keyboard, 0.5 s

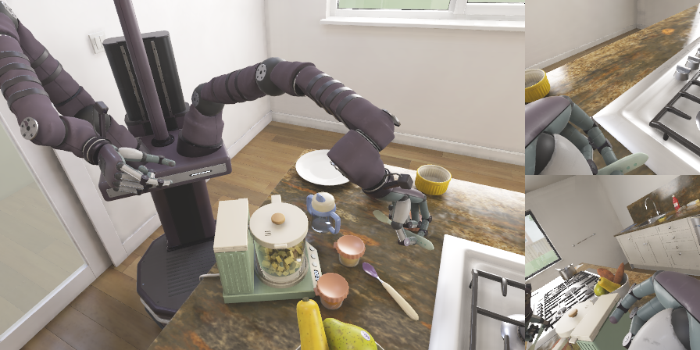R -237 403 584, 90 41 12, 17 -9 -98, 47, tips 15 -2 140, 15 85 141, 7 35 80, -9 32 70, -22 32 63. L 286 547 473, 20 86 -47, -82 -11 -56, 0, tips 17 -32 121, 17 -50 123, 7 -37 67, -10 -36 58, -23 -36 53. Camera 627, -4 59 81, 100 7 0

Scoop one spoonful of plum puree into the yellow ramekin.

L> d18 r31 w64 k13 q21 l4 thumb 1 -4 -1 index 1 4 -2 middle 0 0 -1 ring 0 0 -1 little 0 0 -1
